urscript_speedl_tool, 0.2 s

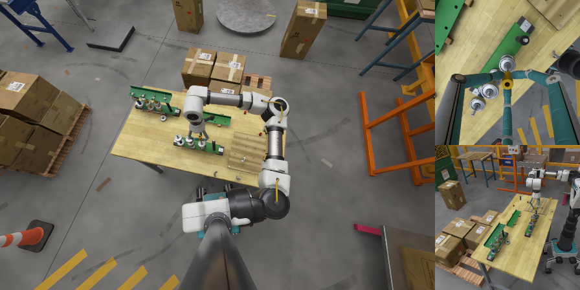R -100 829 363, 0 100 1, -9 0 -100, 14, tips 0 -12 199, 11 7 199, -13 7 199. Base. Camera 1047, 0 93 36, 100 0 0

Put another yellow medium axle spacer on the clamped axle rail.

speedl(in_tool([0.001, 0.001, 0.005, 0.00, 0.00, 0.00]), a=5)
rq_move(255)
set_thumb([0.000, 0.000, 0.000])
set_index([0.000, 0.000, 0.000])
set_middle([0.000, 0.000, 0.000])
set_base([0.000, 0.000, 0.00])
